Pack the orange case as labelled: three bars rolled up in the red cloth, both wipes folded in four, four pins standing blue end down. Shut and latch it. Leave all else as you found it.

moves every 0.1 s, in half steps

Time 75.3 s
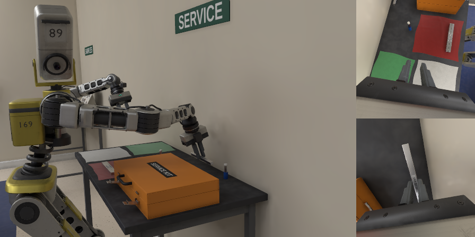C509 R519596599528595513587469539012e470543528 L430561670535585461411517457026e342534698

R445454531
R441458532500500503500
R435468528498500504500
R430478525497500505500
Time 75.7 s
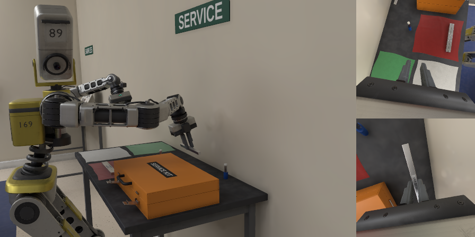C509 R507587605527595512587470539012e470539529 L430561670535585461411517457026e342534698

R425488521496498508500
R422494521496498508500
R421498519496500508500e497508515
R420500518497500510500
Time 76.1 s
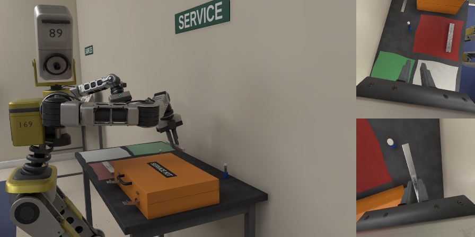C509 R490586609522597510588476541012e470539533 L430561670535585461411517457026e342534698

R420500518496498511500
R418500519495498509500
R418500519496500508500
R420502518496500508500
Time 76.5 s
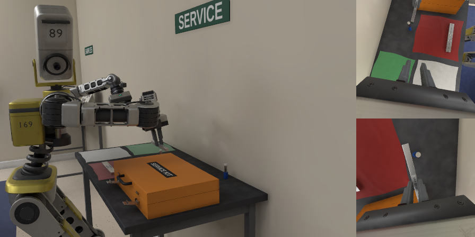C509 R472586613516599507589483542012e469540538 L430561670535585461411517457026e342534698

R420500518496498508500
R420500518496498508500
R422504514496498508500
R421508506498500507500
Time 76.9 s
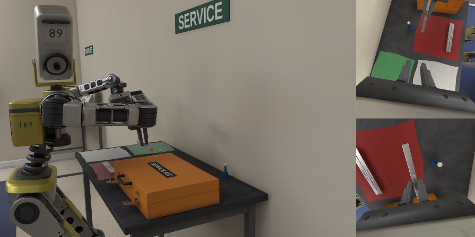C509 R455586617510599504590489543012e466541545 L430561670535585461411517457026e342534698

R423514497499500506500
R424520491498500504500
R424524484
R425526480
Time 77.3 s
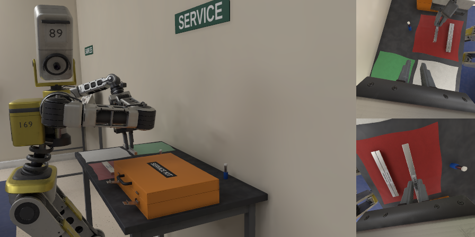C509 R438590615507600503590492543012e465544548 L430561670535585461411517457026e342534698

R433530479
R442532482
R453532486e492528506
R466532489
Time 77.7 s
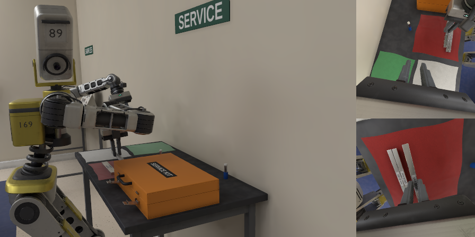C509 R425597611507600503590492543012e463549550 L430561670535585461411517457026e342534698

R479528493
R489522496
R496516498
R499510498
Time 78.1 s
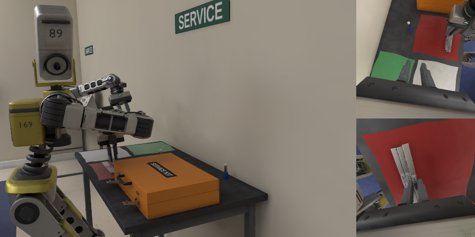C509 R422602610507600503590492543012e462552551 L430561670535585461411517457026e342534698

hold
hold
hold
R500502500
R498504501
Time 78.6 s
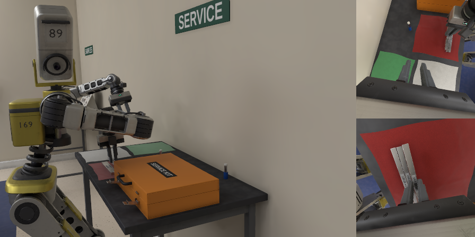C509 R422603610507600503590492543012e462553551 L430561670535585461411517457026e342534698

R497510500
R497514500
R499514498
R499514498
